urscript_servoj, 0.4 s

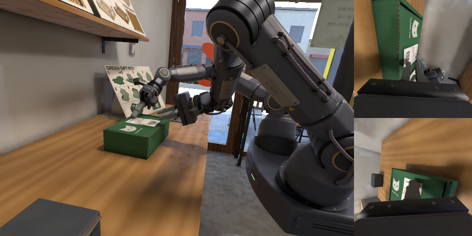R joints 28 60 56 76 -32 43 13, 635 -50 913, 29 70 -66, 20 -71 -67, 0. L joints -5 50 41 120 45 -73 33, 516 -22 935, 91 -10 -41, 41 -2 91, 12. Torso joints 446. Base. Camera 355 634 1125, 15 -95 -28, -98 -18 9
servoj([0.4807, 1.0526, 0.9855, 1.3227, -0.5602, 0.7419, 0.2296]) # right
rq_move(255) # right
servoj([-0.0912, 0.8773, 0.7072, 2.1009, 0.7921, -1.2694, 0.5829]) # left
rq_move(227) # left
set_torso([0.446])
set_base([0.000, 0.000, 0.0000])

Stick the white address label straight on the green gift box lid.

servoj([0.4761, 1.0603, 0.9744, 1.3211, -0.5675, 0.7400, 0.2306]) # right
servoj([-0.0067, 0.8841, 0.7126, 1.9438, 0.8101, -1.0387, 0.4387]) # left
set_base([0.000, 0.000, -0.0002])
